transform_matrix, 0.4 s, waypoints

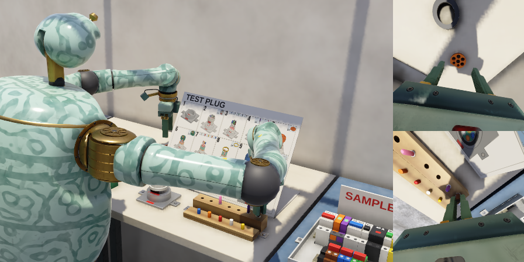R 476 -341 60, 0 0 -100, 95 -30 0, 10. L 638 236 76, 0 1 -100, 80 61 1, 65. Base. Camera -456 -1060 748, 64 67 -37, 73 -69 2
right matrix: 0.304 0.953 0.000 0.476 0.953 -0.304 -0.001 -0.341 -0.001 0.001 -1.000 0.060; gripper: 0.010
left matrix: -0.606 0.795 -0.001 0.638 0.795 0.606 0.012 0.236 0.010 0.006 -1.000 0.076; gripper: 0.065
base: 0.000 0.000 0.000

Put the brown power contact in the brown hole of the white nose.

right matrix: 0.291 0.957 0.004 0.475 0.957 -0.291 0.004 -0.340 0.005 0.003 -1.000 0.122; gripper: 0.007
left matrix: -0.606 0.795 -0.001 0.637 0.795 0.606 0.012 0.235 0.010 0.007 -1.000 0.077
base: 0.000 0.000 -0.001
